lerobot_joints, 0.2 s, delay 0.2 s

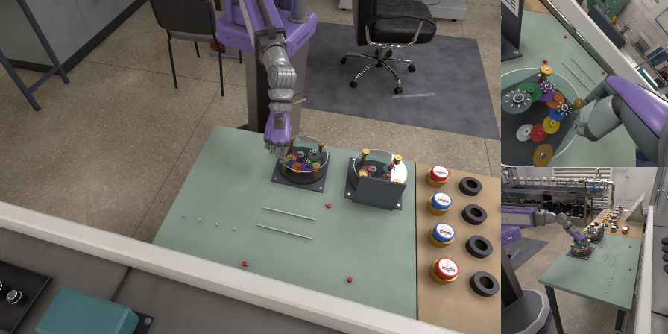R joints -44 83 27 -15 -48 25, 507 413 90, 0 0 -100, 90 43 0, 17, tips 15 24 122, 14 75 123, 6 36 87, -9 32 78, -18 32 70. Torso joints 706. Base. Camera 1114 718 852, -52 -37 -77, -54 84 -4
{"j1.pos": -43.9, "j2.pos": 82.7, "j3.pos": 27.1, "j4.pos": -14.6, "j5.pos": -47.9, "j6.pos": 24.6, "grip.pos": 18, "thumb_x.pos": 14.8, "thumb_y.pos": 23.7, "thumb_z.pos": 122.3, "index_x.pos": 14.4, "index_y.pos": 75.0, "index_z.pos": 123.2, "middle_x.pos": 6.2, "middle_y.pos": 36.0, "middle_z.pos": 87.0, "ring_x.pos": -8.5, "ring_y.pos": 31.7, "ring_z.pos": 78.2, "little_x.pos": -18.0, "little_y.pos": 32.0, "little_z.pos": 70.1, "t1.pos": 706.1, "forward.pos": 0.0, "left.pos": 0.0, "turn_left.pos": 0.0}

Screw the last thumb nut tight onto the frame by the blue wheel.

{"j1.pos": -44.3, "j2.pos": 82.5, "j3.pos": 16.3, "j4.pos": -14.9, "j5.pos": -47.9, "j6.pos": 25.3, "grip.pos": 2, "thumb_x.pos": 14.8, "thumb_y.pos": 23.8, "thumb_z.pos": 122.3, "index_x.pos": 16.0, "index_y.pos": 64.1, "index_z.pos": 122.0, "middle_x.pos": 6.7, "middle_y.pos": 36.4, "middle_z.pos": 86.2, "ring_x.pos": -8.5, "ring_y.pos": 31.6, "ring_z.pos": 77.6, "little_x.pos": -17.7, "little_y.pos": 32.0, "little_z.pos": 70.3, "t1.pos": 706.1, "forward.pos": -0.1, "left.pos": 0.0, "turn_left.pos": 0.0}
